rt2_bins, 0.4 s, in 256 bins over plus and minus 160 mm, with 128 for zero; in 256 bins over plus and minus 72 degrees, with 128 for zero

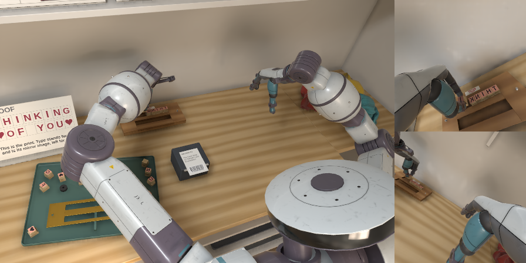R 720 -282 245, 0 0 -100, 100 0 0, 119, tips 21 -14 152, 30 130 154, 6 130 155. L 976 129 82, -9 0 -100, -99 -8 9, 3, tips 21 -41 153, 24 -75 155, 9 -55 78. Base. Camera -13 418 1018, 60 -35 -72, -39 -91 12

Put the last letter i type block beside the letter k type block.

0 128 128 128 128 128 128 0 128 128 128 128 128 128 128 128 128 128 128 126 128 128 128 255 128 128 128 128 128 128 128 128 128 128 128 128
